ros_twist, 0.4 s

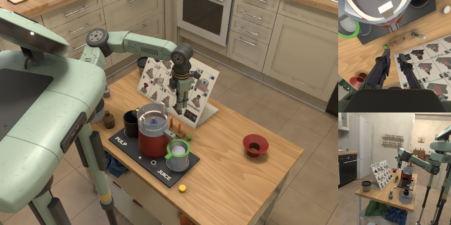R 524 -335 202, -1 1 -100, 78 63 0, 22. Base. Camera -441 -549 1100, 69 19 -70, 26 -97 -1

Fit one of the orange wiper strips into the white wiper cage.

twist: {linear: {x: 0.000, y: -0.001, z: -0.176}, angular: {x: 0.00, y: 0.00, z: 0.69}}
gripper: {position: 0.022}
cmd_vel: {linear: {x: 0.000, y: 0.000}, angular: {z: 0.000}}
